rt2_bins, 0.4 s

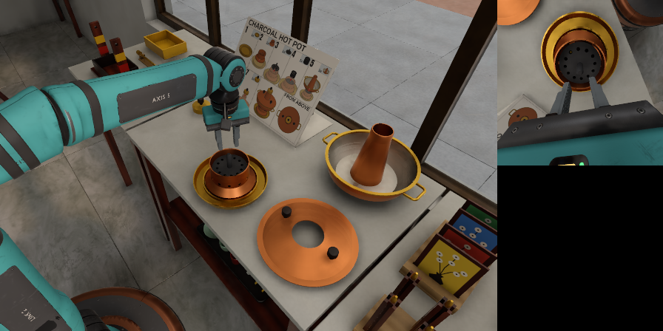R 624 17 941, 0 0 -100, -86 50 0, 34. Camera 176 -476 1545, 51 47 -72, 68 -74 -1

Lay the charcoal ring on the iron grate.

0 174 182 123 128 128 128 118
